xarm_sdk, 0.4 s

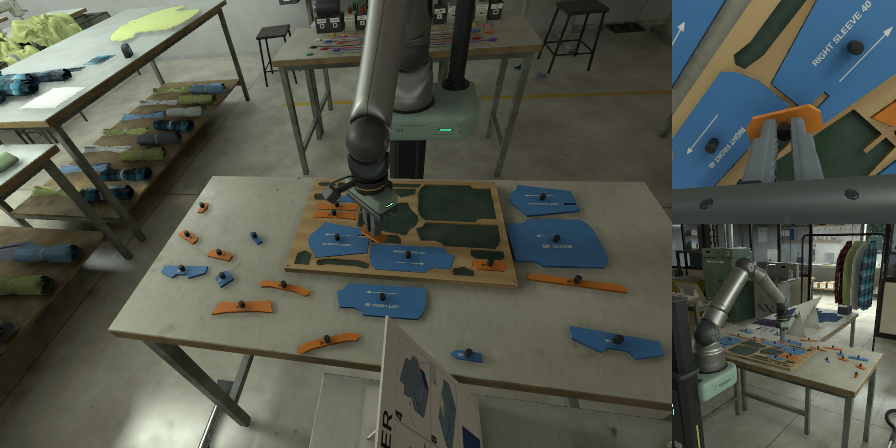R 589 -58 72, 0 0 -100, -70 -71 0, 11. Base. Camera 1103 19 616, -68 -21 -71, -18 98 -12
arm.set_servo_cartesian([588.7, -58.2, 72.3, 179.9, 0.0, -44.5])
arm.set_gripper_position(82)
base.move(0.0, 0.0, 0.0)

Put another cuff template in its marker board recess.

arm.set_servo_cartesian([594.5, 61.7, 72.5, 180.3, -0.2, -27.9])
arm.set_gripper_position(4)
base.move(0.0, 0.1, 0.0)
